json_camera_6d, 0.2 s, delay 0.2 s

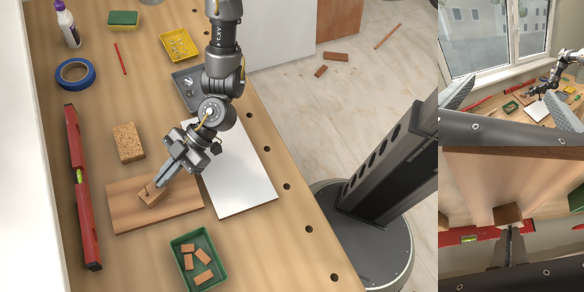R -138 82 827, -65 73 21, 64 67 -36, 5. L 499 71 275, -97 -17 15, 23 -67 71, 110. Camera 1710, 3 -50 -86
{"right": {"position": [-0.138, 0.082, 0.827], "rotation": [0.408, 0.102, 0.907, 0.641, 0.675, -0.365], "gripper": 0.005}, "left": {"position": [0.499, 0.071, 0.275], "rotation": [0.027, -0.726, -0.687, 0.226, -0.665, 0.712], "gripper": 0.110}}

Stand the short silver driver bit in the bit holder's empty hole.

{"right": {"position": [-0.138, 0.082, 0.829], "rotation": [0.408, 0.102, 0.907, 0.641, 0.675, -0.365], "gripper": 0.015}, "left": {"position": [0.499, 0.071, 0.275], "rotation": [0.027, -0.726, -0.687, 0.226, -0.665, 0.712], "gripper": 0.110}}
